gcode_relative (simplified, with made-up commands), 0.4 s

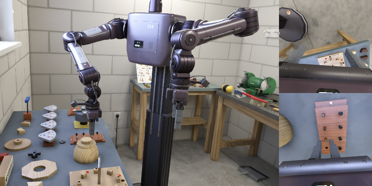R 417 -84 55, 0 0 -100, -59 -81 0, 21. L 439 381 252, 0 0 -100, 84 54 0, 110. Base. Camera 1192 745 552, -79 -56 -25, -59 80 7

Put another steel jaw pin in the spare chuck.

T1 G91 G1 X0.0 Y0.1 Z-17.6
